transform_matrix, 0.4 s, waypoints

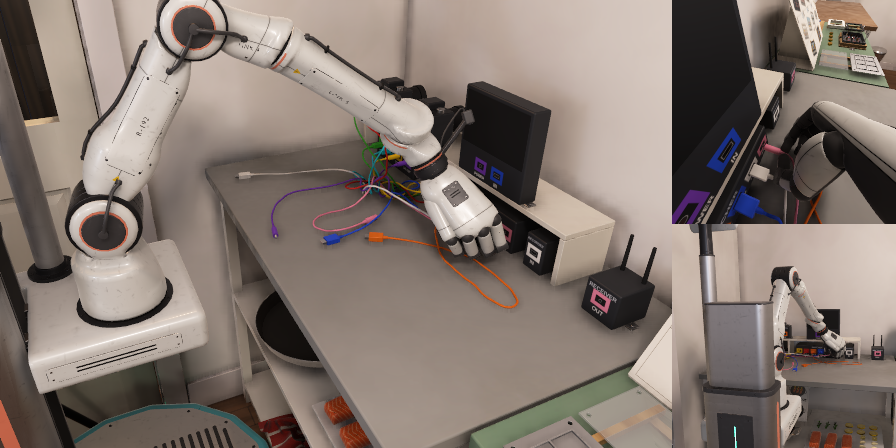R 737 -181 887, 49 17 -85, 0 -98 -20, 0, tips 24 55 154, 27 77 156, 9 62 104, -14 57 93, -30 55 84. Base. Camera 55 -946 1504, 36 78 -51, 91 -42 -1
matrix: 0.872 -0.001 0.490 0.737 -0.097 -0.981 0.170 -0.181 0.481 -0.196 -0.855 0.887; gripper: 0.000; thumb: 0.024 0.055 0.154; index: 0.027 0.077 0.156; middle: 0.009 0.062 0.104; ring: -0.014 0.057 0.093; little: -0.030 0.055 0.084
base: 0.000 0.000 0.000

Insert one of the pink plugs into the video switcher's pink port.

matrix: 0.868 -0.002 0.496 0.746 -0.094 -0.982 0.162 -0.182 0.487 -0.187 -0.853 0.888; thumb: 0.029 0.084 0.136; index: 0.032 0.050 0.137; middle: 0.009 0.062 0.097; ring: -0.014 0.057 0.086; little: -0.029 0.057 0.077
